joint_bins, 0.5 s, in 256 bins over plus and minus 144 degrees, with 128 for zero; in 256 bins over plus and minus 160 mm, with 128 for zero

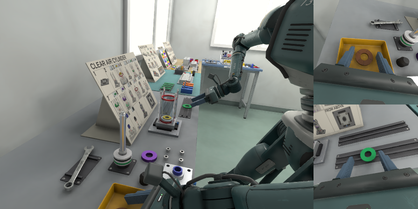R joints 55 75 -122 132 -36 -66 -62, 342 -298 823, 83 -2 -55, -3 -100 0, 68. L joints 63 75 -113 104 -42 -26 -55, 472 366 807, 83 -16 -54, -21 -98 -2, 60. Torso joints 415. Base. Camera 376 608 1143, 16 -92 -37, -98 -20 7

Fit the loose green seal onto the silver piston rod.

128 128 128 128 128 128 128 159 146 128 121 136 163 120 105 58 129 128 128 128
